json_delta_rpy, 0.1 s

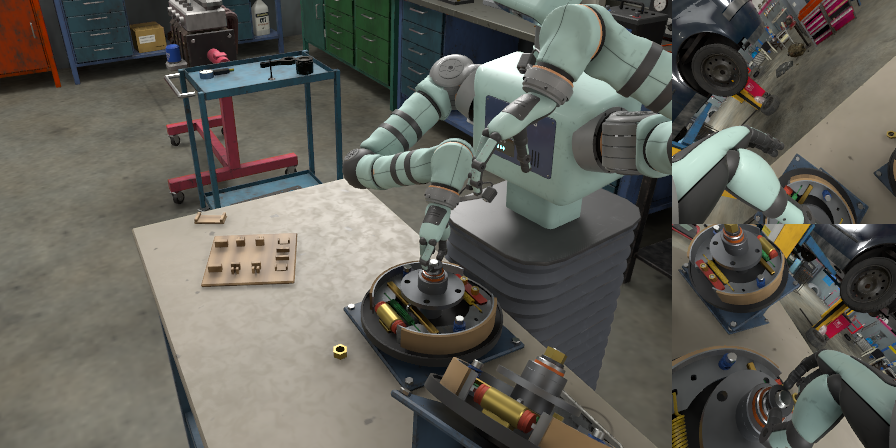R 387 94 152, 2 8 -100, 92 38 5, 16, tips 14 19 91, 14 58 92, 5 38 53. L 444 280 434, 0 0 -100, -100 0 0, 81, tips 13 10 103, 18 -89 104, 3 -90 105. Base. Camera 1031 804 814, -45 -73 -51, -84 54 -3

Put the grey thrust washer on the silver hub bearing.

{"right": {"position": {"x": -0.4, "y": 0.0, "z": -2.4}, "grip": 0.02}}
